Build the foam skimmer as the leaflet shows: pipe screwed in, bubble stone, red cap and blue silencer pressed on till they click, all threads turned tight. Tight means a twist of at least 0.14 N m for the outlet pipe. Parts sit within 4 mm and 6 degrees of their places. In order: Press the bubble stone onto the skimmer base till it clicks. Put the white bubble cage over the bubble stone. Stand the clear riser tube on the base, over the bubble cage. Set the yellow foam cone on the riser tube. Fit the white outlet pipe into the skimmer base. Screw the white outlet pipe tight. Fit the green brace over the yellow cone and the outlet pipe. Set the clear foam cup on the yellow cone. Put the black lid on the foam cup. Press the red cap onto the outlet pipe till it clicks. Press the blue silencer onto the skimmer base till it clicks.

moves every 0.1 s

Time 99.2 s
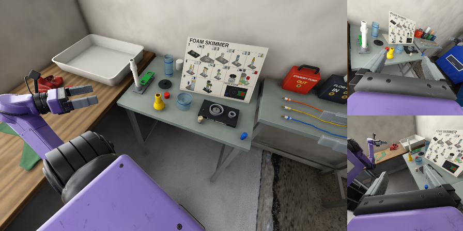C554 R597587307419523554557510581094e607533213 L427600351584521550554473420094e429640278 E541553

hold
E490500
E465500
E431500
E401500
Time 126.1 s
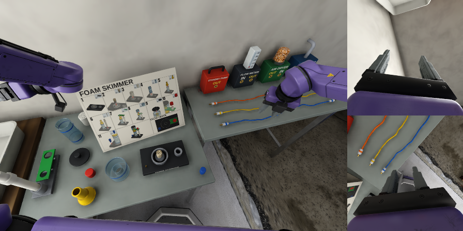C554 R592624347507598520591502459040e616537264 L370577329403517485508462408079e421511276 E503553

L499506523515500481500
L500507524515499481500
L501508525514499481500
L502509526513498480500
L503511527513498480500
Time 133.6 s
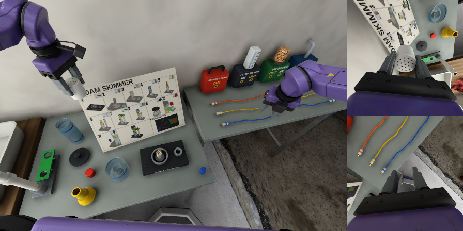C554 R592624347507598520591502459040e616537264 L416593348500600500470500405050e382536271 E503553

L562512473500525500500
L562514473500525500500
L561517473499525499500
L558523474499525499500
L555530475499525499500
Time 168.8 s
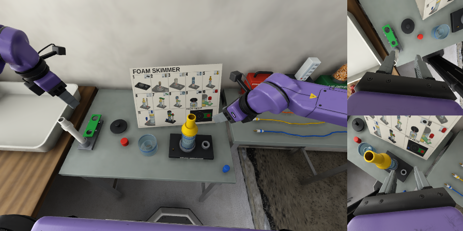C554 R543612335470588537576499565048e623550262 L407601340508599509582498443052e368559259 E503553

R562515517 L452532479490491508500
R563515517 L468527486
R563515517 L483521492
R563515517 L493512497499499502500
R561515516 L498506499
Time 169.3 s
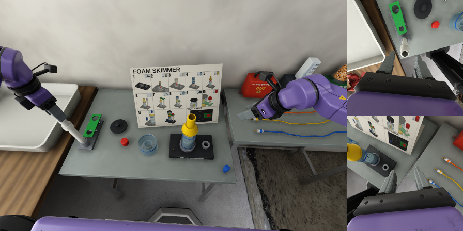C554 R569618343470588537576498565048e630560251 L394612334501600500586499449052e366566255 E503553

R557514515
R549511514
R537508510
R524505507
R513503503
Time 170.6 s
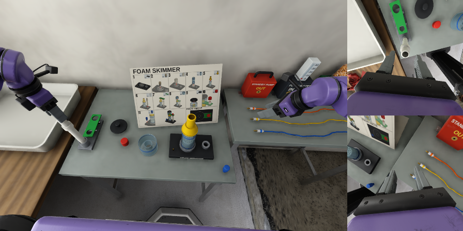C554 R590623348471588537576498565048e631564248 L394613334500600500586500450052e366566255 E503553

L500518499
L500525499
L500526499
L500522500
L500517500
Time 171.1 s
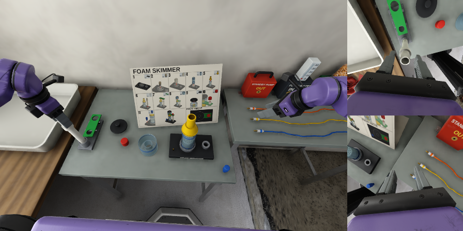C554 R590623348471588537576498565048e631564248 L394622334500600500586500450052e366568254 E503553

L500512500
L500507500
hold
L500501500
hold
L500500500500500500465
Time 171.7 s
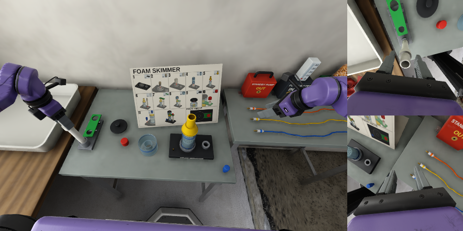C554 R590623348471588537576498565048e631564248 L394625334500600500586500450052e366569254 E503553

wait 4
L500500500500500500492
hold
hold
L500494500
L500488500
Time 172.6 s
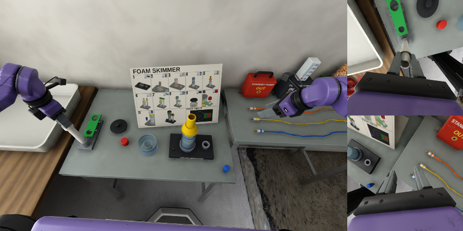C554 R590623348471588537576498565048e631564248 L394625334500600500586500450024e366569254 E503553

L501479500
L502474499
L507469499
L515470498500501500500
L532477495500503500500
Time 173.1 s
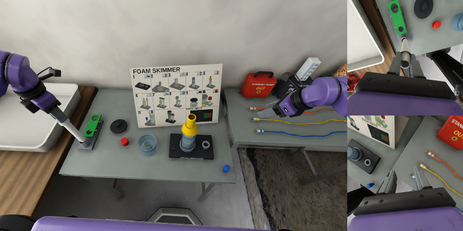C554 R590623348471588537576498565048e631564248 L396614333500600500586500449024e366566255 E503553

L549486491500504500500
L560492488500507500500
L565494486499509500500
L567493486500511500500
L567493486500512499500
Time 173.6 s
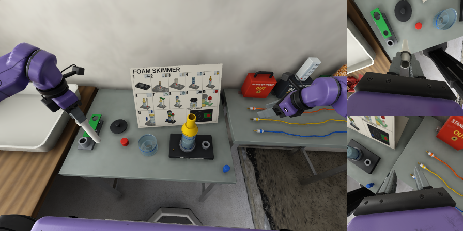C554 R590623348471588537576498564048e631564248 L419609329499600500581501441024e369556262 E503553

L567493486500513499500
L567493485500514499500
L568493485500514499500
L568494485500514499500
L568495486500514499500
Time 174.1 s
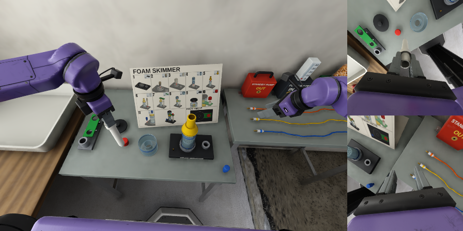C554 R590623348471588537576498564048e631564248 L447606323499600500568501426024e379543275 E503553

L568496487500514499500
L568498487499514499500e543484538
L569501488499514499500
L569504489500514499500
L569507491500514499500
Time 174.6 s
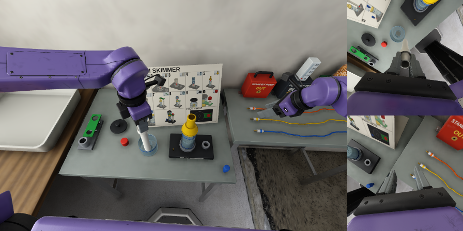C554 R590623348471588537576498564048e631564248 L475606318499600500551501414024e398536290 E503553

L568509491500514499500
L568510491500514498500
L568510492500514498500
L568510493500514498500
L568510498500513499500
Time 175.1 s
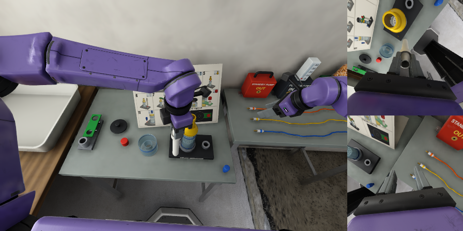C554 R590623348471588537576498564048e631564248 L504610314499600500533500406024e423535302 E503553

L567510505500513499500
L563509518500511499500
L557508531501509499500
L548507539501506499500
L538508539
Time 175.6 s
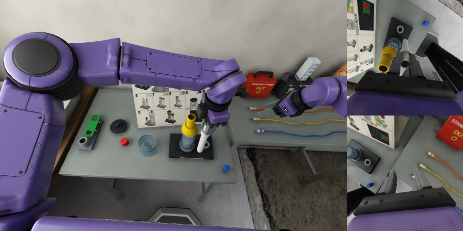C554 R590623348471588537576498564048e631564248 L529614322499600499518500402024e449541305 E503553

L526510530501502499500
L515511519
L506509510
hold
hold
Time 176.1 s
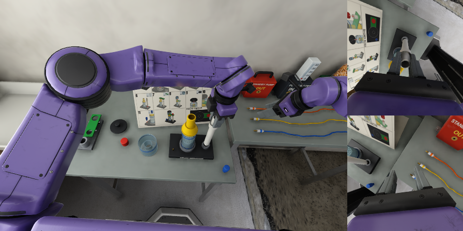C554 R590623348471588537576498565048e631564248 L536617330500600500517500401024e457546306 E503553

hold
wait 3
L500500500
L500503501
L500505501
L500506501
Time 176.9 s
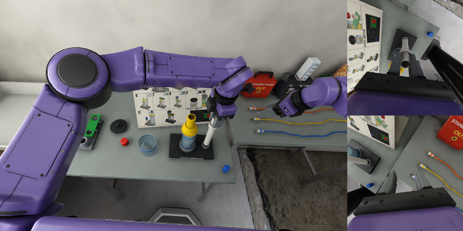C554 R590623348471588537576498564048e631564248 L536618331500600500517500401024e458547306 E503553

L500506500
L500506500
L500506500
L500507500
L500500500
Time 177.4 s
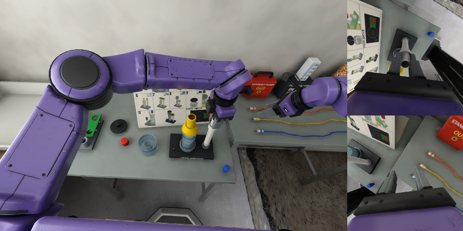C554 R590623348471588537576498564048e631564249 L536620331500600500517500401024e458548306 E503553

hold
hold
hold
hold
hold
L501501500
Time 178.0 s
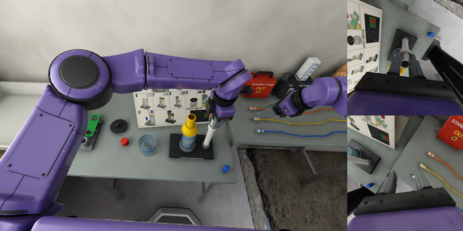C554 R590623348471588537576498565048e631564248 L536620331500600500517500401024e458548306 E503553

L501503500500504500500
L500503500500521500500
L500503500500542500500
L501503500500557500500
L501503500500564500500
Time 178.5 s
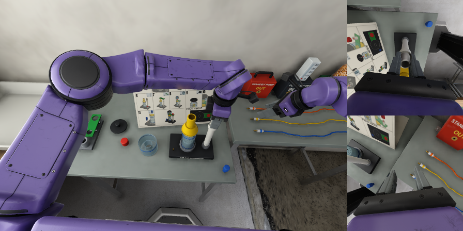C554 R590623348471588537576498565048e631564248 L536620331500600500471500404024e458548306 E503553

L500503500500566500500
L501503500500566500500
L501503500500566500500
L501503500500566500500
L501503500500566500500
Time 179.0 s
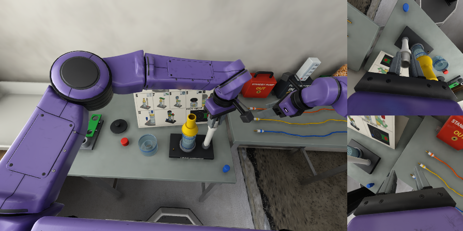C554 R590623348471588537576498565048e631564248 L536620331500600500405500469024e458549307 E503553

L501503500500566500500
L501503500500567500500
L501503500500563500500
L501503500500545500500
L501503500500525500500
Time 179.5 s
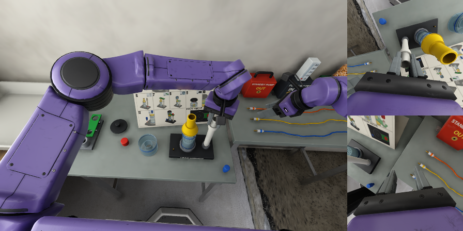C554 R590623348471588537576498565048e631564248 L536620331500600500413500549024e457549307 E503553

hold
hold
hold
hold
L501501500
L501500500500500500514
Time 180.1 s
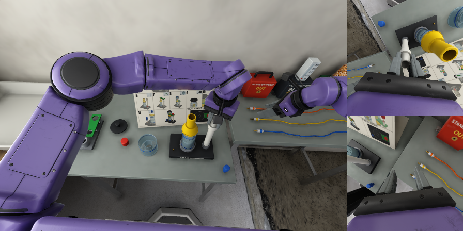C554 R590623348471588537576498565048e631564248 L536620331500600500415500553025e457549307 E503553

hold
hold
hold
L499499500500496500500
L499499500500478500500
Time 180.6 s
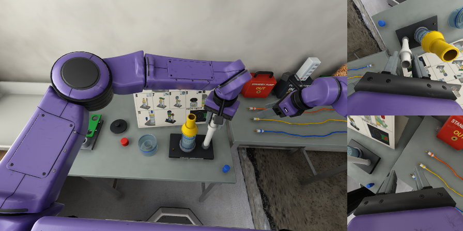C554 R590623348471588537576498565048e631564248 L536620331500600500414500551038e457549307 E503553

L500500501500457500500e501498499
L500500500500441500500
L500500500500434500500
L500500500500432500500
L499500500500431500500
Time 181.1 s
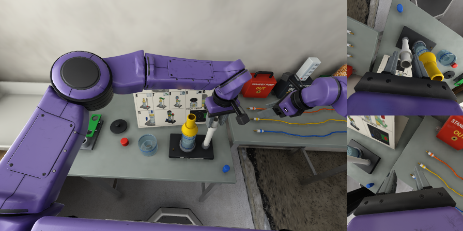C554 R590623348471588537576498565048e631564248 L536620331500600500405500468038e457549307 E503553

L500500500500431500500
L500500500500432500500e500498499
L500500500500432500500
L500500500501432500500
L499500500501432500500
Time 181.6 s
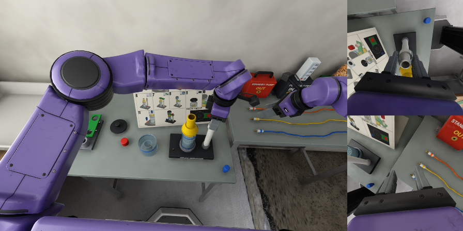C554 R590623348471588537576498565048e631564248 L536620331500600500476500403038e458549306 E503553

L499500500500432500500
L499500500500431500500
L500500500500431500500
L500500500500431500500e501497498
L500500499500432500500
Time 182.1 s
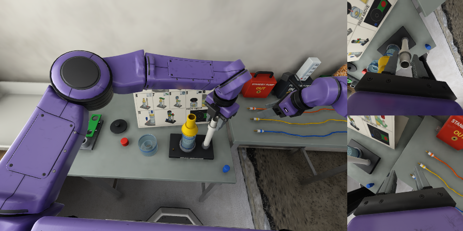C554 R590623348471588537576498564048e631564248 L536620331500600500569500428038e458548306 E503553

L500499500500432500500
L500500499500432500500
L500500500500431500500
L500500500500431500500
L500500500500432500500
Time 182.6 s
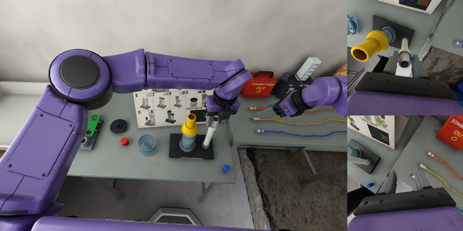C554 R590623348471588537576498565048e631564248 L536620331500600500598500519038e458548306 E503553

L500499500500432500500
L499500500500432500500
L499500500500431500500
L499500500500431500500e502495498
L500500500500432500500
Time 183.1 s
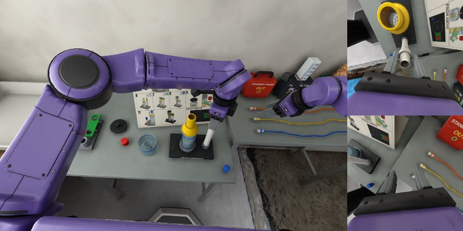C554 R590623348471588537576498565048e631564248 L536620331500600500537500593038e458547306 E503553

L500499500500432500500
L500500499500435500500
L500500500500454500500
L500500500500475500500
L500500500
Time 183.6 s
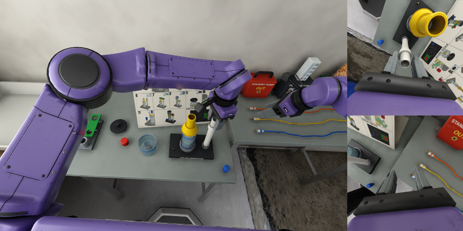C554 R590623348471588537576498565048e631564248 L536620331500600500469500595038e458546305 E503553

hold
hold
L500500500499500500479
hold
hold
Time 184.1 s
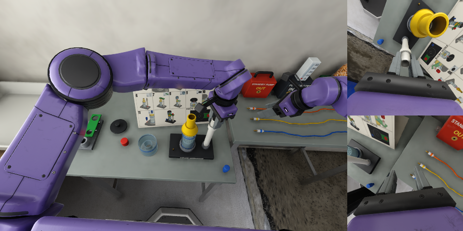C554 R590623348471588537576498565048e631564248 L536620331500600500468500595024e458547305 E503553

hold
L499500500500504500500
L499500500500523500492
L499500500500544500500
L500500500500559500500
L499500500500566500500
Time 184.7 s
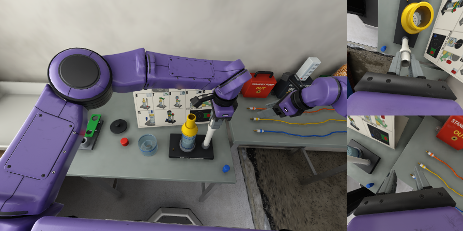C554 R590623348471588537576498565048e631564248 L536620331500600500507500600024e458547306 E503553

L499500500500568500500
L499500500500568500500
L500500501500568500500
L500500501500568500500
L500500501500569500500
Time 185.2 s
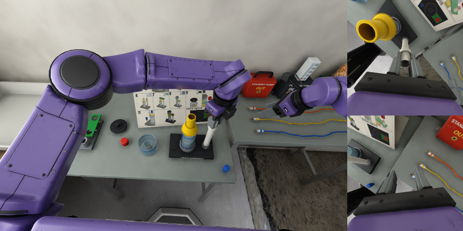C554 R590623348471588537576498565048e631564248 L536620331500600500587500549024e458548306 E503553

L500500501500569500500
L500500501500569500500
L500500501500568500500
L501501501500568500500
L501501501500568500500e501499499
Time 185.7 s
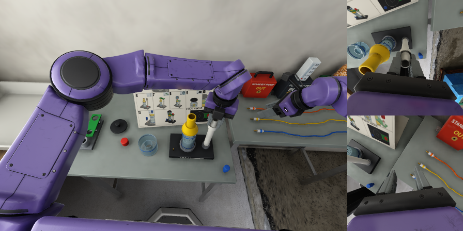C554 R590623348471588537576498565048e631564248 L536621331500600500588500453024e458549307 E503553

L501501501500569500500
L501500501500569500500
L501500500500569500500
L501500501500569500500
L501500500500569500500
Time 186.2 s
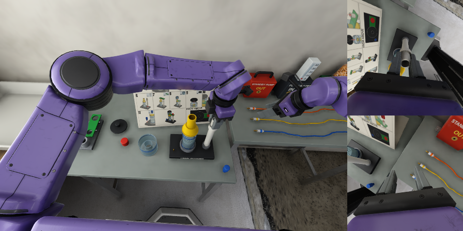C554 R590623348471588537576498565048e631564248 L536621331500600500508500400024e457549306 E503553

L501500500500568500500
L501500500500568500500
L501500500500568500500
L501500500500569500500
L501500500500569500500
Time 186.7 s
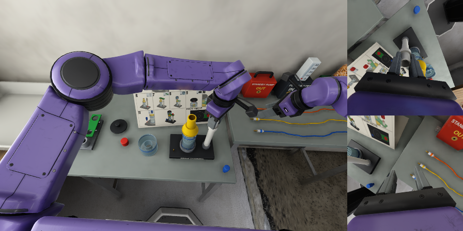C554 R590623348471588537576498565048e631564248 L536621331500600500421500439024e457549307 E503553

L501500500500569500500
L500500499500569500500
L500500499500568500500e501498499
L500500499500565500500
L500500499500546500500
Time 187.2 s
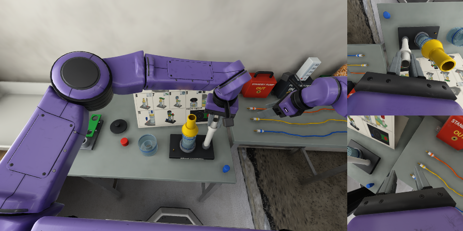C554 R590623348471588537576498565048e631564248 L536621331500600500406500534024e457549306 E503553

L499500499500525500500
hold
hold
hold
hold
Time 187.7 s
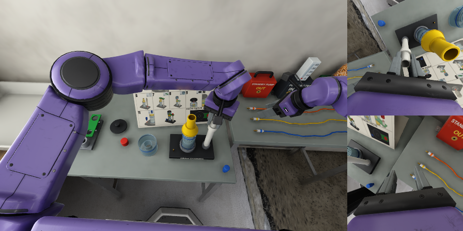C554 R590623348471588537576498565048e631564248 L536621331500600500415500553024e457549306 E503553

L499500500500500500514
hold
hold
L500500500
L500500500500488500500
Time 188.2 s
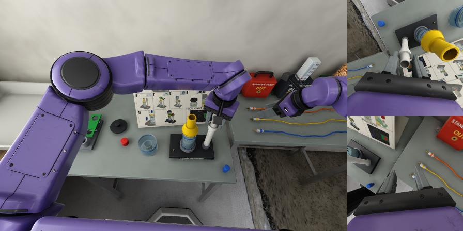C554 R590623348471588537576498565048e631564248 L536621331500600500415500553038e457549307 E503553

L500500500500466500500
L500500500500447500500
L500500500500436500500
L500500500500433500500
L500500500500432500500
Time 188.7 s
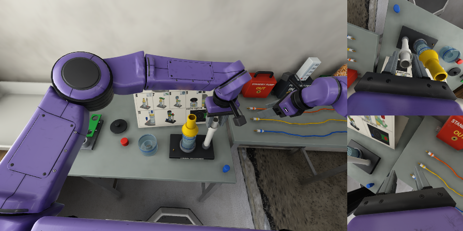C554 R590623348471588537576498565048e631564248 L536621331500600500403500477038e457549307 E503553

L500499500500432500500e500497499
L500499500500432500500
L499499500500431500500
L499500500500431500500
L499500500500431500500
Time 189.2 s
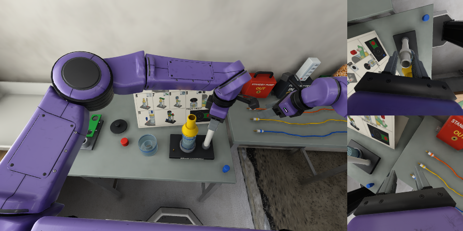C554 R590624348471588537576498565048e631564248 L536621331500600500467500406038e458549307 E503553

L500500500500432500500
L500500500500432500500
L500500500501432500500e501497498
L500500499501432500500
L500500499500432500500
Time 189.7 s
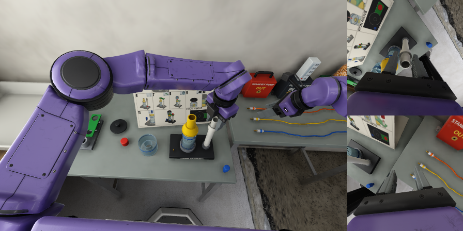C554 R590623348471588537576498564048e631564248 L536621331500600500561500421038e458548306 E503553

L500500499500431500500
L499500500500431500500
L499500500500431500500
L500500500500432500500
L500500500500432500500
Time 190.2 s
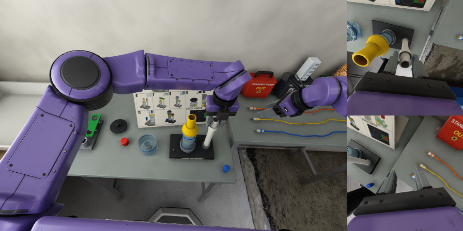C554 R590623348471588537576498565048e631564248 L536621331500600500600500509038e458548306 E503553

L500500500500432500500e502497499
L500500500500431500500
L500500500500431500500
L500500500500432500500
L500499500500432500500
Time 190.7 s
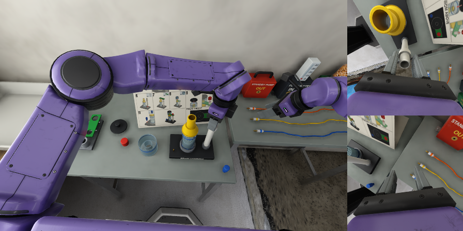C554 R590624348471588537576498565048e631564248 L536621331500600500547500589038e458548306 E503553

L500499500500432500500
L500500500500431500500
L500500500500443500500
L499500500500465500500
hold
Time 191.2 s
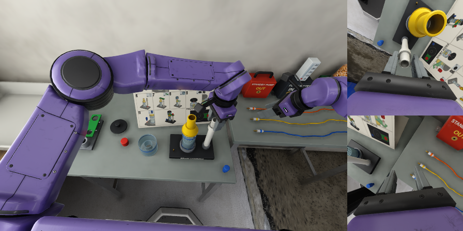C554 R590624348471588537576498565048e631564248 L536621331500600500470500595038e458548306 E503553

hold
L500500499500499500500
hold
L500500499500500500479
L500500500
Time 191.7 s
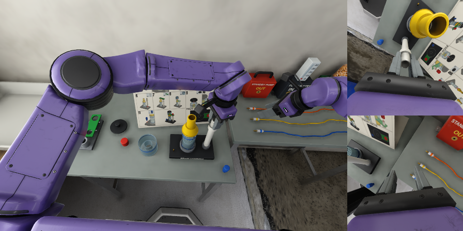C554 R590623348471588537576498565048e631564248 L536621330500600500468500595023e458548306 E503553

hold
hold
L500500500500512500493
L500500500500533500504
L500500500500553500500e500499499
L500500500500564500500
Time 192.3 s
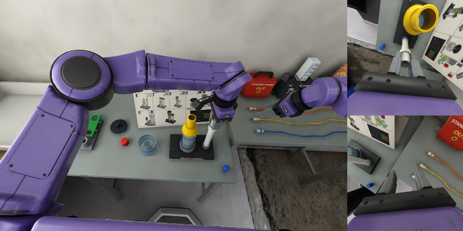C554 R590623348471588537576498565048e631564248 L536621331500600500497500600024e458548306 E503553

L500500500500567500500
L500500501500568500500
L499500501500568500500
L499500501500568500500
L500500501500568500500
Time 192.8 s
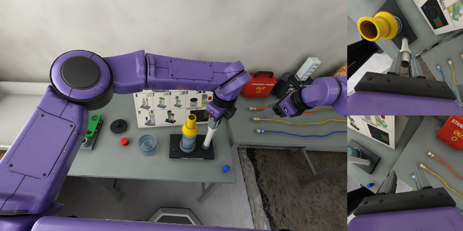C554 R590623348471588537576498565048e631564248 L536621331500600500582500557024e458548306 E503553

L500500501500569500500
L500500501500569500500
L500500500500569500500
L500500500500568500500
L500500501500568500500
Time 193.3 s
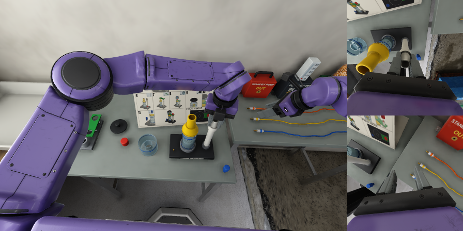C554 R590623348471588537576498564048e631564248 L536621331500600500592500462024e458549307 E503553

L500500501500568500500e501498499
L500500501500569500500
L500500501500569500500
L500500501500569500500
L500500501500568500500
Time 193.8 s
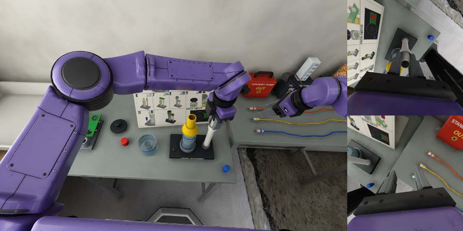C554 R590623348471588537576498565048e631564248 L536621331500600500518500402024e458549307 E503553

L500500501500568500500
L500500501500568500500
L500500500500569500500
L500500500500569500500
L500500500500569500500
